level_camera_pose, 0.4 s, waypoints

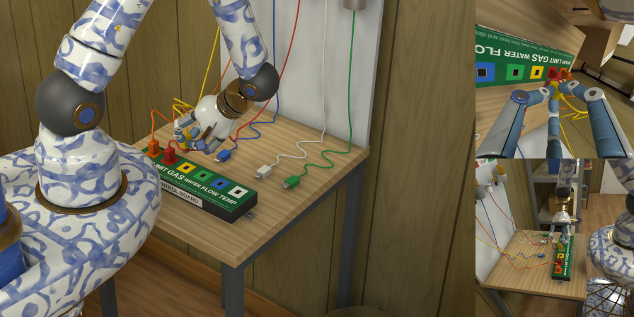R -98 869 1357, -54 74 40, -45 -65 60, 11, tips 0 -8 145, 15 7 145, -15 7 145. Camera 1717, 0 56 83, 100 0 0
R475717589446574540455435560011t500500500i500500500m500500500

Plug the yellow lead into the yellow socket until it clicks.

R476725590440568542450427546000t500504498i482496491m518496491
